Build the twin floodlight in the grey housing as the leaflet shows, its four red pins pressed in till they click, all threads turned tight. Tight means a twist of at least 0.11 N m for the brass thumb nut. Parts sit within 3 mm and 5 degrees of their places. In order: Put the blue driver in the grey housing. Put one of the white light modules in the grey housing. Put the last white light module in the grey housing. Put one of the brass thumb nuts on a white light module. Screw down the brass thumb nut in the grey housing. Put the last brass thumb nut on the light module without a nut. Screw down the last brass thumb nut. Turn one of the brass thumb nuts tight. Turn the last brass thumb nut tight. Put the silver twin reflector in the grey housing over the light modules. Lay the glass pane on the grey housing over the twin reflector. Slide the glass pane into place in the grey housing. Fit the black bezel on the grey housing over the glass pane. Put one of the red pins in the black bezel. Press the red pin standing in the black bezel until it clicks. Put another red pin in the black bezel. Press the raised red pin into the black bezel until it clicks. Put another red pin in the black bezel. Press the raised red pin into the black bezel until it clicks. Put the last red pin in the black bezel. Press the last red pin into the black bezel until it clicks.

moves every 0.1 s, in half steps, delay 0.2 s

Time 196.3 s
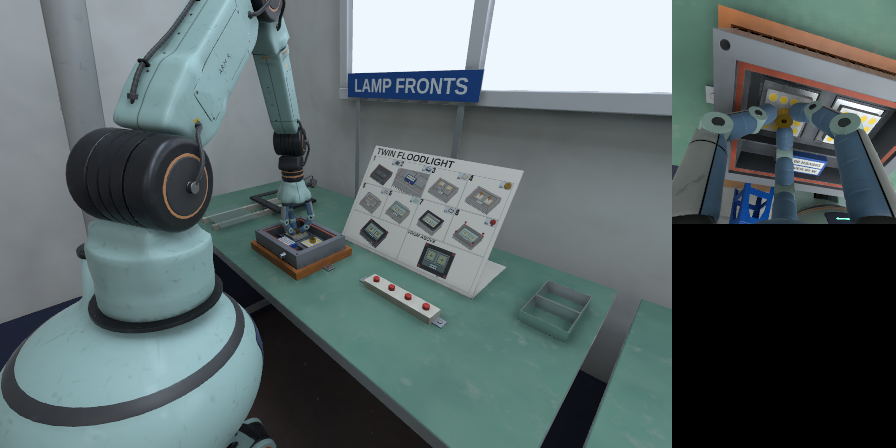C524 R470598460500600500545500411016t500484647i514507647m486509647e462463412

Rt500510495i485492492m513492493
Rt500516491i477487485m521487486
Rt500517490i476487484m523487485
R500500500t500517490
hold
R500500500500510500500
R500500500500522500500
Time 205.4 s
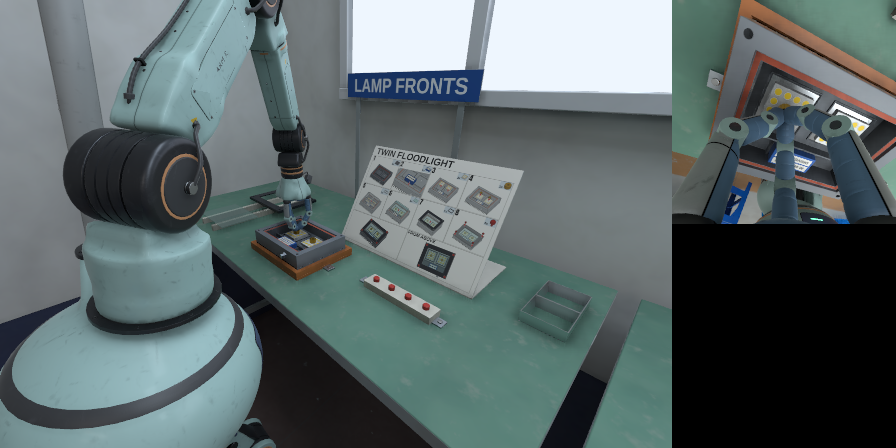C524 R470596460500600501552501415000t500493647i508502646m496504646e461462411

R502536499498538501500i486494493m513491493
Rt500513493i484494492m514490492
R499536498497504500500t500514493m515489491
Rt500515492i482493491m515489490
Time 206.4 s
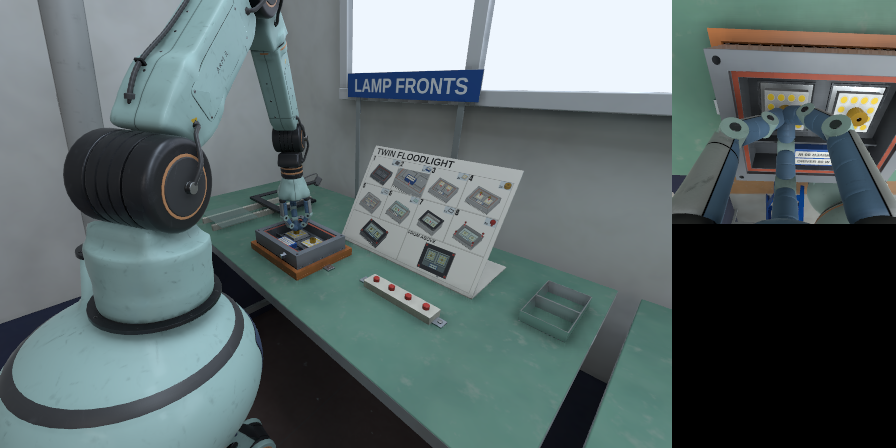C524 R470596461501600501524501403000t500494647i508502645m498504645e461462412

Ri476489484m522485483
Rt500521487i475489483m522484482
R500534497t500522486i474488482m523484481
Ri473488481m524483480
Rt500523485i473487480m525483479
Rt500524484i472487479m526482478
Ri471486478m526482477
Rt500525483i470486477m527481476
Rt500526482i470485476m528481475
Rt500527482i469485475m528481474
R500534497t500527481i468485474m529480473
R500528497t500528480i468484473m530480472
R500514497i467484472m531479471
R500504497t500526482i470485476m527481475
R500494497t500513491i483493488m514489488
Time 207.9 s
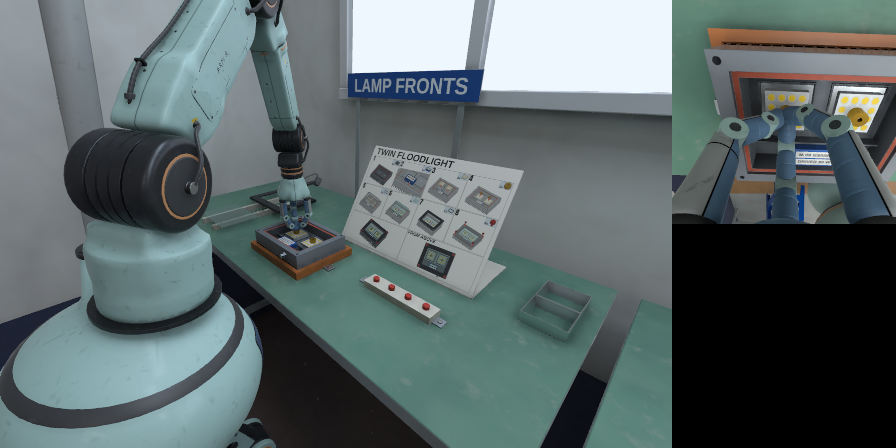C524 R470596461500600501524501403000t500494647i507501645m498504645e461462411

R500492497500476500500t500497498i499503499m496499499
R500494497500432500500t500491500i505506501m489503501
R499498498499402498500
R500500500499390498500
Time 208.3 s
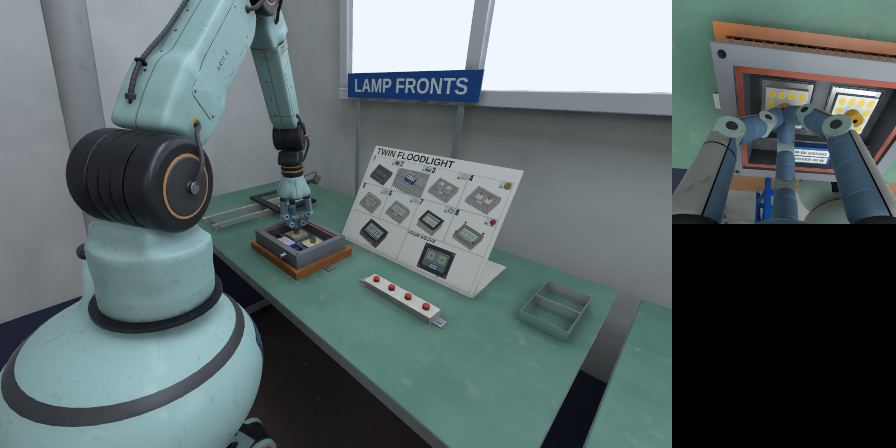C524 R470595460500600500545500411002t500490646i509503645m494505645e461461410

R500502500500388500500t500505500i497499501m503498501
R500502500500390500500t500505500m504498500
R500500500500390500500t500505500m504498500
R500500500500390500500t500505500i495497500m505497500
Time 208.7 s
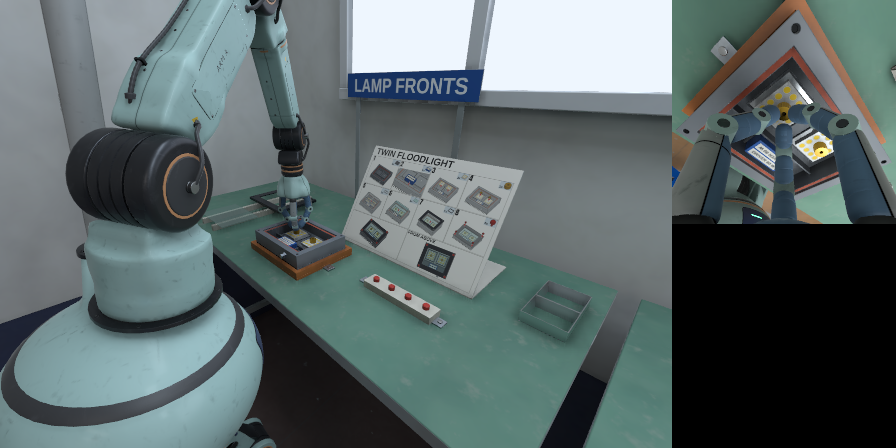C524 R470595460500600500596500473006t500490647i510506647m490505647e461461410

R500502500500414500500t500505500i495497500
R500502500500458500500t500503499i497498499
R500504500t500506497i493496496m506496496
R500508500t500506497m507496496
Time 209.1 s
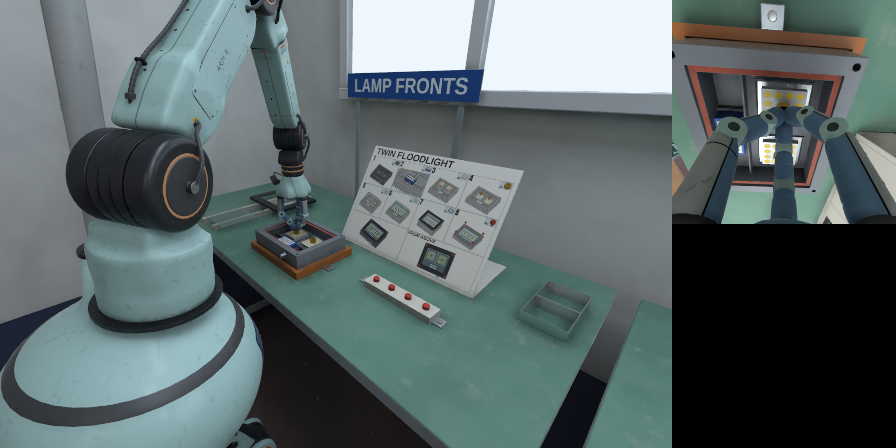C524 R470595460500600500595500532000t500493648i507504648m493504648e461461410

R499514498
R499520498
R499530498t500520488i476486482m524486482
R499542498t500533474i461478459m538478460
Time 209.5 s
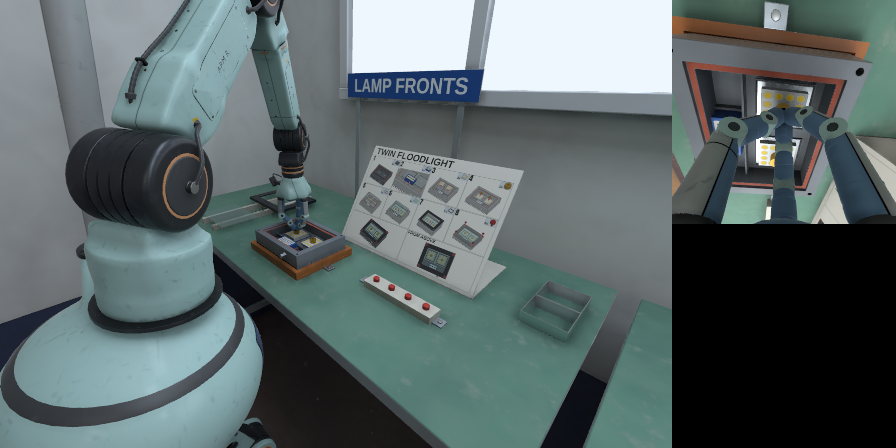C524 R470596460500600500595500532000t500493647i506504647m493504647e461462411

R498546501498524501500t500534473i461477457m539477458
R498546501498568501500m539477457
R497544502498600501500t500533473i461477457
R497544502498612501500t500533473i460477456m539476457
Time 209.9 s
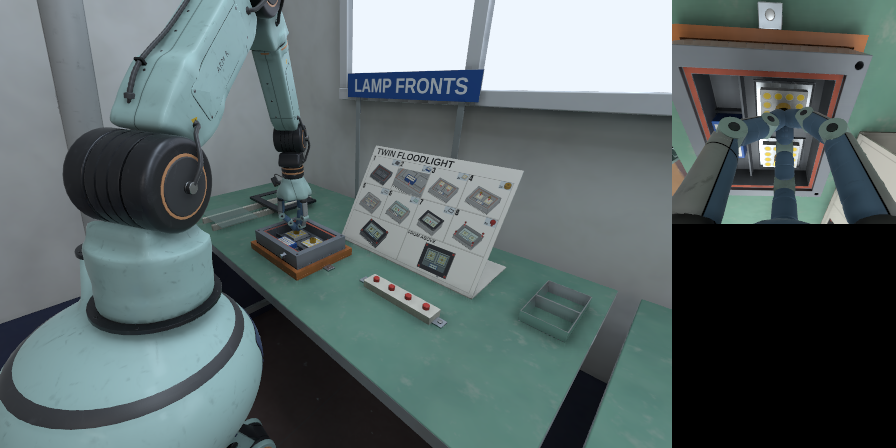C524 R470596460500600501600500510000t500496645i505503645m495504645e462462412

R497544502498614501500m538475456
R497544502498612501500i460477456
R496544501498612504500t500533472i460477455m539475455
R494544499498614504500t500534471i459476453m539475454
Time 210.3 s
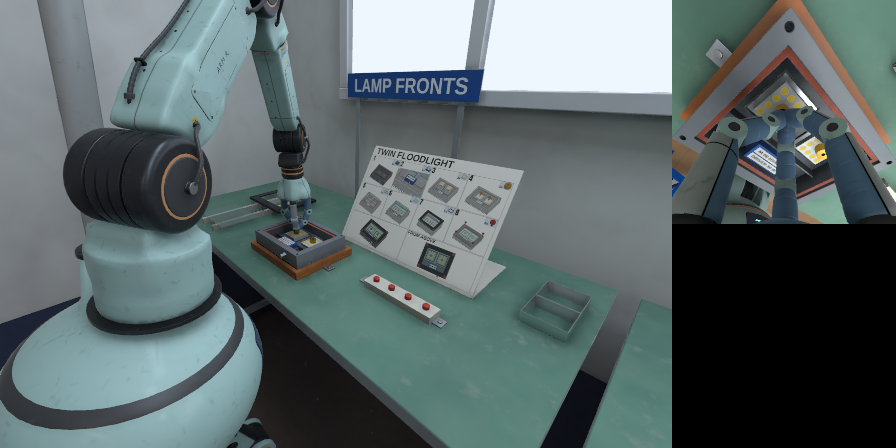C524 R470596460501600501581500442000t500496645i505503645m496505645e461462412

R496544498497588502500m539475453
R495542497498546501500t500535470i458476452m539474452
Rt500535469i457476450m539474450
Rt500536469
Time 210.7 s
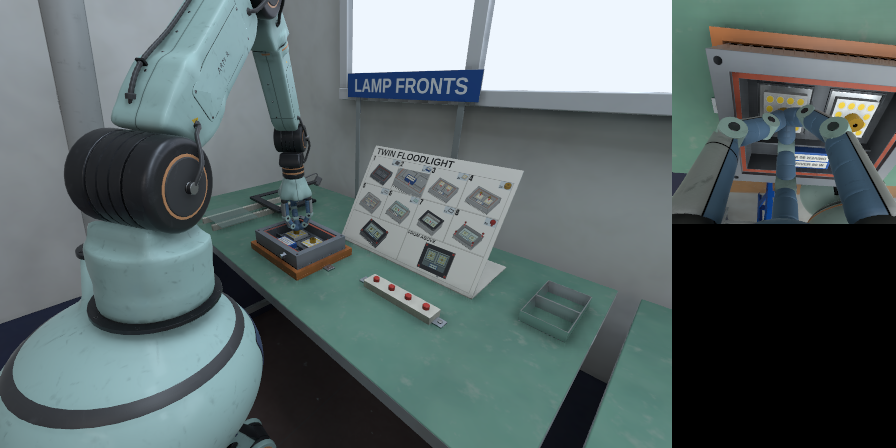C524 R471596461501600501526501403000t500496645i506503645m497505645e462463412

Rt500535471i458477453m539475453
R493534498t500532474i460478458m536476459
R493518498t500529478i463480465m534477465
R495504497497494502500t500526481i466481469m531479469
R493494495498478501500t500513491i480490485m517488485
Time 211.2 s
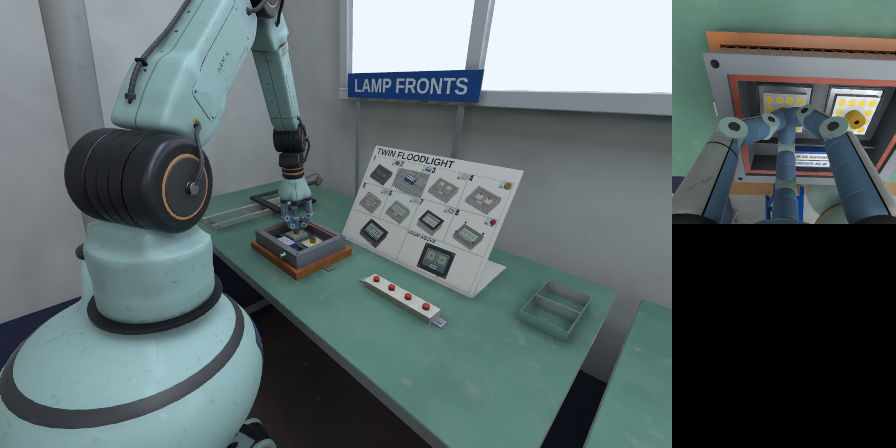C524 R471596461501600501524501403000t500496645i506502645m497505645e461462411

R500488490498468501500t500496499i499501498m498499498
R514484482500464500500t500490501i507505501m491503501
R529490469500464500500
R540498456500464500500
